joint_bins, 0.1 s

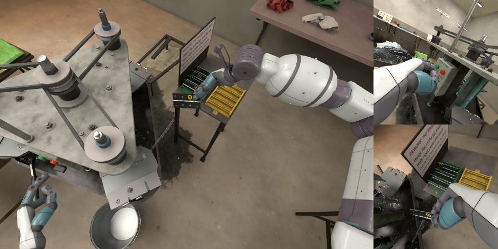R joints 89 98 -44 107 94 -69 106, 669 -589 881, 37 63 -68, 21 -77 -60, 0, tips 22 48 152, 31 65 154, 6 65 153. L joints 99 42 -66 102 45 -28 88, 873 -25 802, 13 -85 -51, -99 -5 -16, 0, tips 45 -96 117, 40 -136 149, 7 -50 80. Torso joints 209. Base. Camera 512 -158 1461, 18 -44 -88, -85 -52 8

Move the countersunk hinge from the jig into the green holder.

129 130 126 127 115 132 134 0 128 128 128 128 128 128 128 128 128 128 128 128 128 128 128 128 0 128 128 128 128 128 128 128 128 128 128 128 128 128
